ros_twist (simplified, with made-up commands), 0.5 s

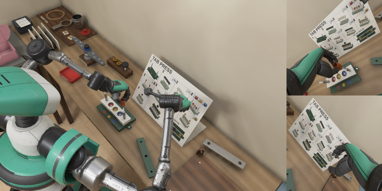R 439 -411 258, 0 0 -100, 100 -1 0, 38, tips 15 20 124, 23 73 125, 6 73 125, -10 40 66, -21 39 59. L 411 -148 202, 0 0 -100, -96 29 0, 14, tips 15 -32 125, 25 -62 126, 6 -62 125, -10 -43 56, -22 -42 51. Base. Camera -132 -597 1064, 55 33 -77, 52 -85 0

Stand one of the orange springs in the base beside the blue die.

right_twist: {linear: {x: 0.000, y: 0.000, z: 0.000}, angular: {x: 0.00, y: 0.00, z: 0.00}}
right_gripper: {position: 0.037}
right_thumb: {thumb_x: 0.000, thumb_y: 0.000, thumb_z: 0.000}
right_index: {index_x: 0.000, index_y: 0.000, index_z: 0.000}
right_middle: {middle_x: 0.000, middle_y: 0.000, middle_z: 0.000}
right_ring: {ring_x: 0.000, ring_y: 0.000, ring_z: 0.000}
right_little: {little_x: 0.000, little_y: 0.000, little_z: 0.000}
left_twist: {linear: {x: -0.006, y: -0.003, z: -0.006}, angular: {x: 0.00, y: 0.00, z: 0.00}}
left_gripper: {position: 0.000}
left_thumb: {thumb_x: 0.000, thumb_y: 0.000, thumb_z: 0.000}
left_index: {index_x: -0.001, index_y: 0.002, index_z: -0.001}
left_middle: {middle_x: 0.000, middle_y: 0.000, middle_z: 0.000}
left_ring: {ring_x: 0.000, ring_y: 0.000, ring_z: 0.000}
left_little: {little_x: 0.000, little_y: 0.000, little_z: 0.000}
cmd_vel: {linear: {x: 0.000, y: 0.000}, angular: {z: 0.000}}
